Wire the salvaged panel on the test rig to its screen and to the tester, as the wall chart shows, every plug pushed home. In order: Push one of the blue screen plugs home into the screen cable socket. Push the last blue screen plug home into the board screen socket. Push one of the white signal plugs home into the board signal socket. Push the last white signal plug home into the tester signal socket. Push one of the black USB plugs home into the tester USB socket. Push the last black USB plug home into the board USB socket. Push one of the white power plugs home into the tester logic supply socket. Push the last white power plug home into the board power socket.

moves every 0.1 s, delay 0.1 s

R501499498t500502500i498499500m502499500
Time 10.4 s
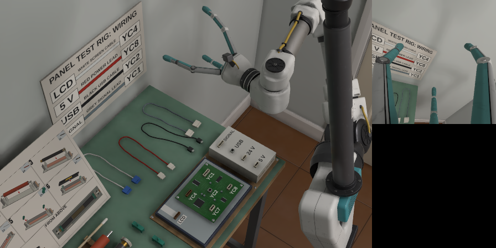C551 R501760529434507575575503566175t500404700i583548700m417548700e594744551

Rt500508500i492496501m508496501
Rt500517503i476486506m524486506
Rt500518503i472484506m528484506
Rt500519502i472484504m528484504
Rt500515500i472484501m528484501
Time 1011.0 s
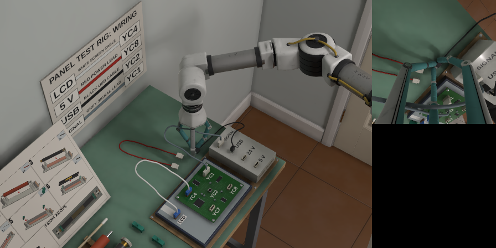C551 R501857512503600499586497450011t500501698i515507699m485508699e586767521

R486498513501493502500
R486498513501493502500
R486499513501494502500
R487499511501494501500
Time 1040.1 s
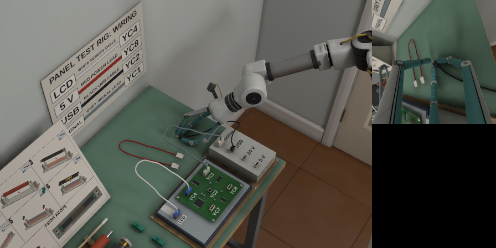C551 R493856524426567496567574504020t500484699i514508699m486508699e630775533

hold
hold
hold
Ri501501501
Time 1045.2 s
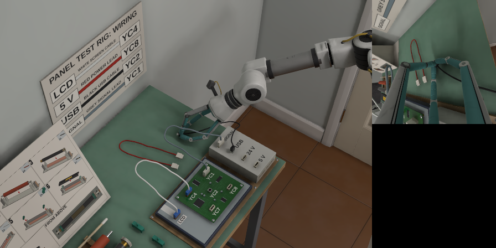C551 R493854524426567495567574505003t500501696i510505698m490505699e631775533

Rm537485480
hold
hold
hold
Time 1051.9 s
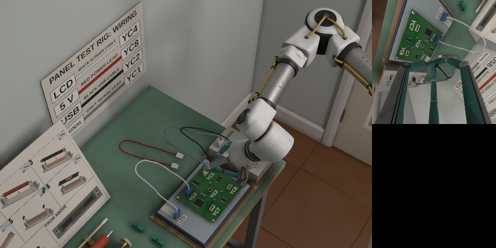C551 R515828468456583533434445551003t500499698i510505699m490505699e585748521

R501529490
R501523491
R501514494
hold
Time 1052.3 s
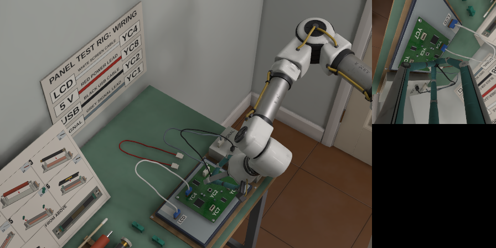C551 R515837465456583533434444551003t500499698i510505699m490505699e582753519

R500502498
hold
hold
hold
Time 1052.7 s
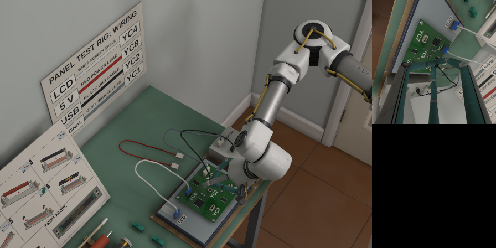C551 R515838465455583533434445551003t500499698i510505699m490505699e581753519

hold
hold
hold
R500499500
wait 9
R501501499498500500500t500507498i464490483m537489482
R501503499496500500500t500509496i461488480m540487479
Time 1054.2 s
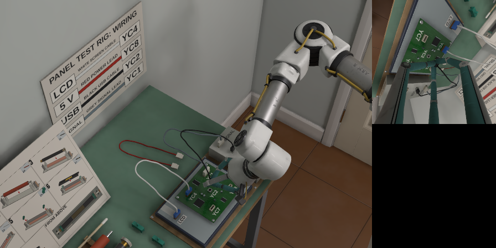C551 R515838465455583533434445551003t500499698i510505699m490505699e582754519

R501506500492500500500t500510496m541487478
R501509501489500500500i463489481m538489481
R501510502487500501500t500509497
R502511502487500501500i462489481
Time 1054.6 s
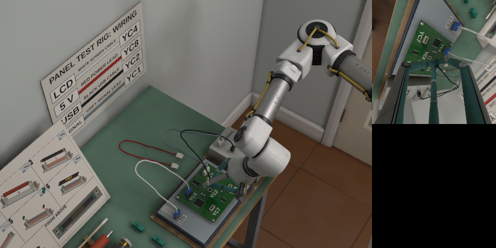C551 R515841465456586526434449555002t500500697i510505698m490505699e588756523

R502509502488500501500t500508497
R501507501490500500500
hold
R501502499
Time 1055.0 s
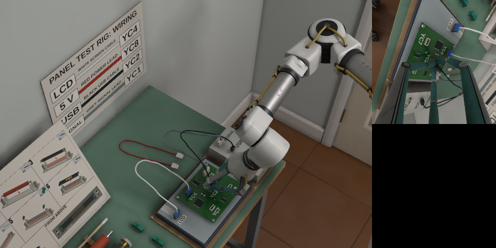C551 R515844465455588515435456561003t500500697i510505699m490505699e595758526

hold
hold
hold
R500500499
hold
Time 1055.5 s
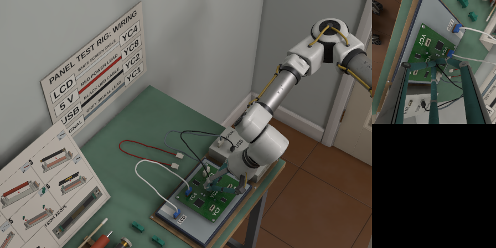C551 R515844465455588514435457562003t500500697i510505699m490505699e596759527

Rt500507498i462490481m539489481
hold
hold
Rm539490480
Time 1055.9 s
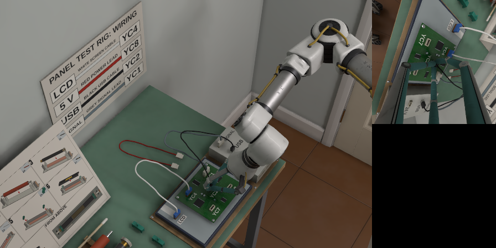C551 R515845465455588514435457562003t500500698i510505699m490505699e596759527

R500500499
hold
Rt500506498i461490481
hold
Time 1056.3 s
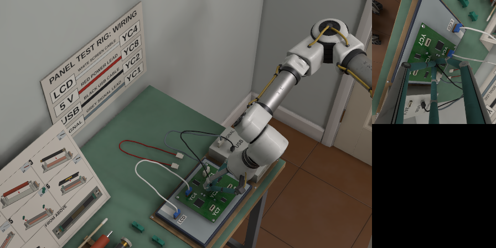C551 R515845465455588514435457562003t500500698i510505699m490505699e596759527

R501499498
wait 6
R500500499
hold
hold
hold
hold
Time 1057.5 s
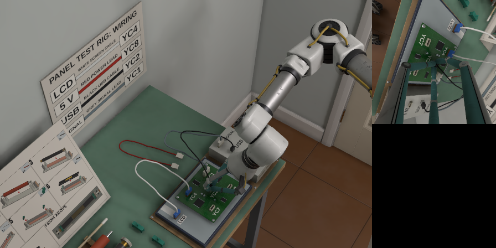C551 R515845465455588514435457562003t500500698i510505699m490505699e596759526

R501500498
hold
hold
hold
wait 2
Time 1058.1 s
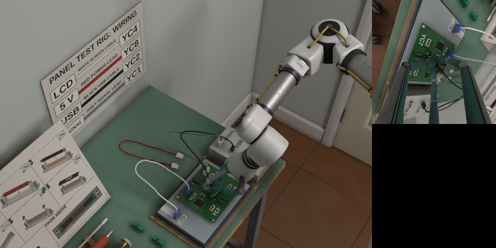C551 R515845465455588514435457562003t500500698i510505699m490505699e595759526

hold
R500500499
hold
hold
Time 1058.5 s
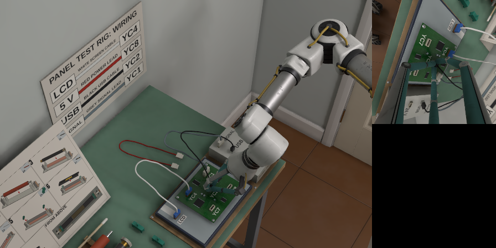C551 R515845465455588514435457562003t500500698i510505699m490505699e595759526

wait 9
R500500499
hold
hold
R500500500
hold
hold
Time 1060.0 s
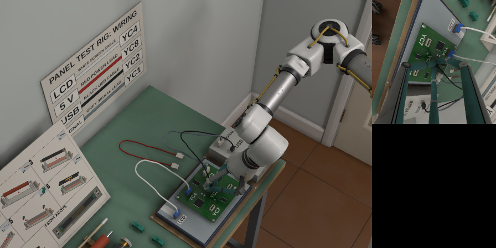C551 R515845465455588514435457562003t500500698i510505699m490505699e596759527

R500500500
R500500501
hold
hold
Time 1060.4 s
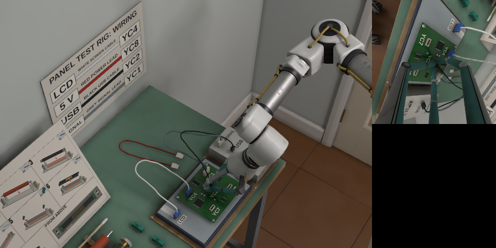C551 R515845465455588513435457562003t500500698i510505699m490505699e596759527

hold
hold
hold
hold
